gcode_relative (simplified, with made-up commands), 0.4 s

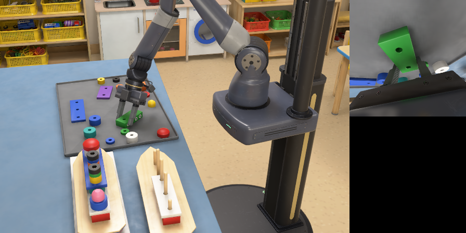R 494 -137 24, 38 27 -88, -59 81 -1, 45. Base. Camera 794 1232 865, -29 -81 -51, -94 34 0

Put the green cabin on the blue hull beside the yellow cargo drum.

G91 G1 X-0.7 Y23.1 Z39.0 A0.0 B0.1 C2.5 S34.0
